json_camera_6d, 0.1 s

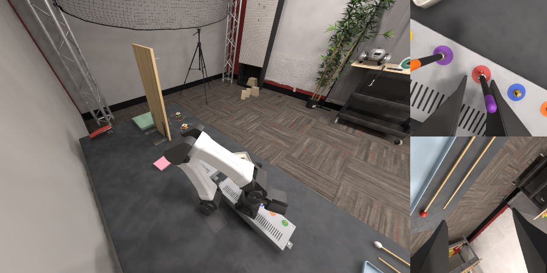R 600 390 281, 59 22 78, -15 -91 38, 75. L 202 251 618, 15 55 82, 85 35 -39, 27. Camera 656, 0 -77 -64
{"right": {"position": [0.600, 0.390, 0.281], "rotation": [-0.796, 0.338, 0.501, -0.151, -0.914, 0.377], "gripper": 0.075}, "left": {"position": [0.202, 0.251, 0.618], "rotation": [0.499, -0.758, 0.419, 0.853, 0.347, -0.390], "gripper": 0.027}}

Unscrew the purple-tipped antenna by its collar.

{"right": {"position": [0.600, 0.390, 0.281], "rotation": [-0.796, 0.338, 0.502, -0.150, -0.914, 0.377], "gripper": 0.075}, "left": {"position": [0.205, 0.253, 0.624], "rotation": [0.499, -0.759, 0.419, 0.853, 0.344, -0.394], "gripper": 0.027}}
